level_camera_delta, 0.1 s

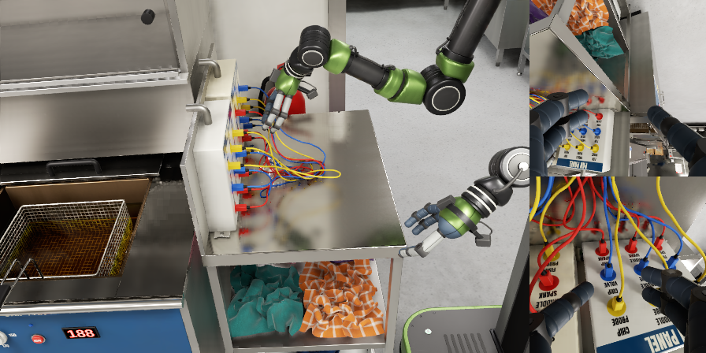R -52 688 1148, -50 82 -28, 19 -21 -96, 48, tips 0 -33 146, 12 32 146, -12 32 147. L 227 737 742, -62 73 30, -44 0 -90, 60, tips 0 39 145, 12 -38 147, -12 -38 147. Base. Camera 878, -5 60 80, 100 9 0

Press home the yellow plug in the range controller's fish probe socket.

R517479532512482498504t500498500i500502500m500502500 L500500500500500500501t500501500i500500500m500499500 B500500500
